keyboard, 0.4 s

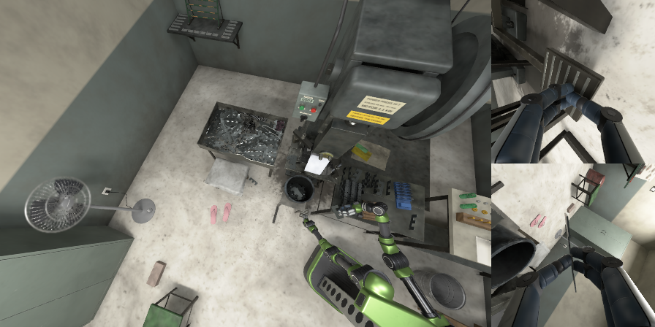R 593 1325 65, -91 32 -25, -10 -77 -63, 0, tips 0 -9 143, 12 4 146, -12 4 145. L 501 2032 52, 3 77 64, -3 64 -77, 0, tips 0 -2 142, 12 -7 146, -12 -7 146. Base. Camera 2167, -8 94 33, 100 9 0

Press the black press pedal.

L> r31 w1 thumb 0 6 1 index 0 -5 0 middle 0 -6 0
